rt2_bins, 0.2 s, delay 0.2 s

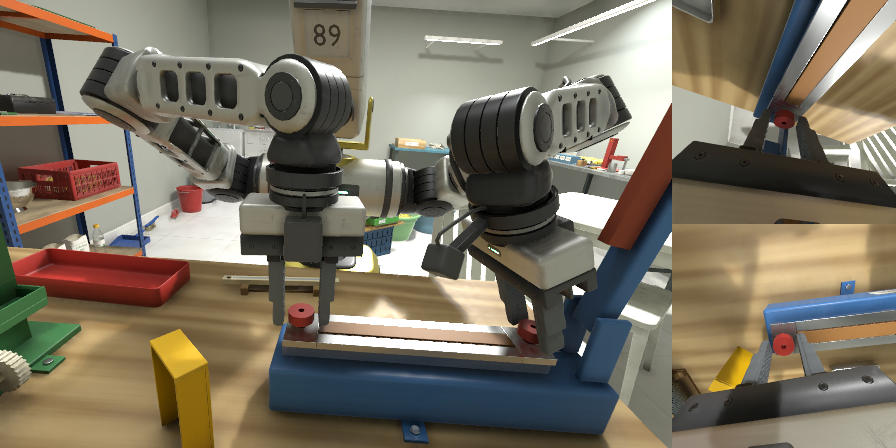R 451 -9 99, 0 1 -100, -12 99 1, 36. L 450 234 102, -9 41 -91, -98 -21 0, 37. Base. Camera 741 23 295, -95 -1 -32, -3 100 7

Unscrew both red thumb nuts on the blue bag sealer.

0 128 128 128 127 129 36 172 127 128 128 128 129 37 170 128 128 128
